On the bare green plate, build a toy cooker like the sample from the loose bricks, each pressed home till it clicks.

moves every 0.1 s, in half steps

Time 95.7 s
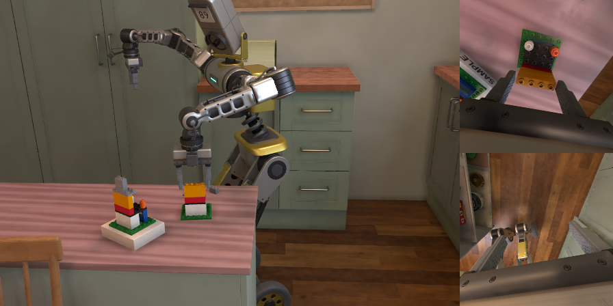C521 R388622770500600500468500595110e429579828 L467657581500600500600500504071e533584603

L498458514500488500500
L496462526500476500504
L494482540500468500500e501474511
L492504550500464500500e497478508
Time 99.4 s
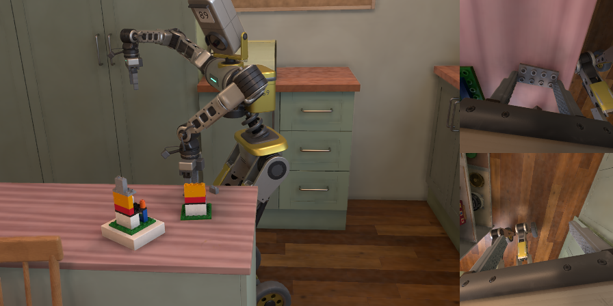C521 R388622770500600500468500595110e429579828 L461683624500600500522500598063e511582600

L500478500500504500490
L500462496500514500500
L500446487500526500500
L503444479500532500500
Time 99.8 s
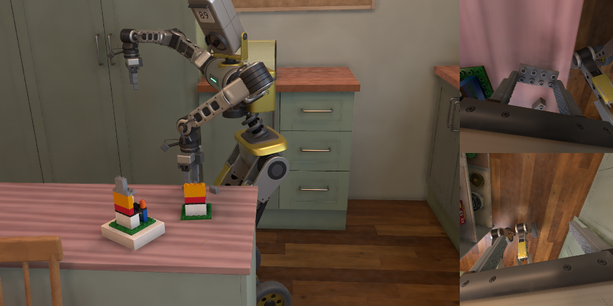C521 R388622770500600500468500595110e429579828 L461674622500600500533500595063e517579602

L506450471500536500500
L506458464500536500500
L504466461500536500500
L506472460499538498500
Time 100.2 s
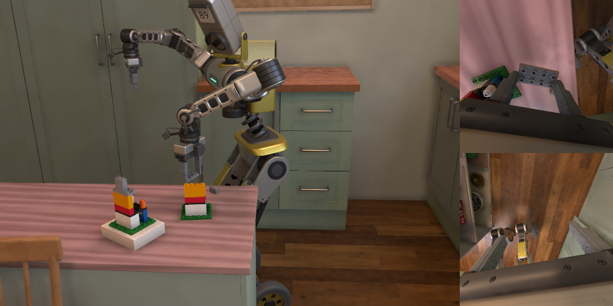C521 R388622770500600500468500595110e429579828 L462665615499600500557500582063e526577604

L507476457499538498500
L507478457500536500500
L507480457500536500500e514494507
L507480457500538500500
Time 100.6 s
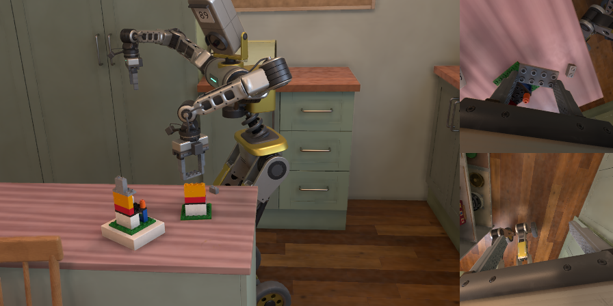C521 R388622770500600500468500595110e429579828 L463660606500600500578500563063e530577605

L507478457500538500500
L506478455500536500500
L506478455499536498500
L505478454497538499500
